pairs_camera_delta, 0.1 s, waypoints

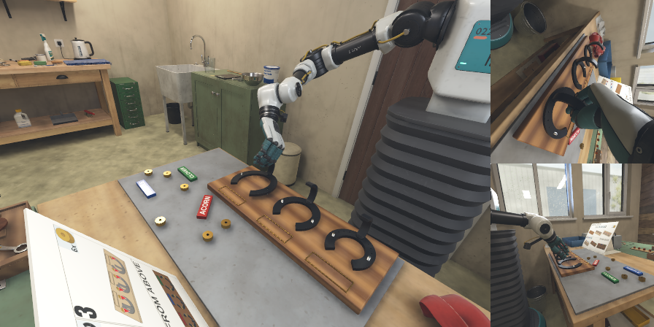R 47 -1 734, -54 83 15, 60 51 -62, 0, tips 15 57 118, 22 53 122, 5 42 118, -13 51 122, -27 53 109. Base. Camera 447, 5 -87 -50

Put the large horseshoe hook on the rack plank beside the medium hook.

position x=+4 y=+3 z=+2 rotation rx=+0.1 ry=+0.2 rz=-0.4 grip=+1 thumb thumb_x=+10 thumb_y=+28 thumb_z=-21 index index_x=-3 index_y=-28 index_z=-19 middle middle_x=+0 middle_y=-4 middle_z=-1 ring ring_x=+0 ring_y=+0 ring_z=+0 little little_x=-1 little_y=+1 little_z=+0 | base forward=+0 left=+0 turn_left=+0.0
